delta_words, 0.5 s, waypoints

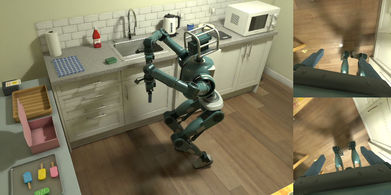R 9 937 1679, 0 100 0, -11 0 99, 110. L 11 981 1372, 0 100 2, -11 -2 99, 110. Base. Camera 2000, 0 59 81, 100 0 0

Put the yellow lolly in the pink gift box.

R right 0 L right 0 B632518535
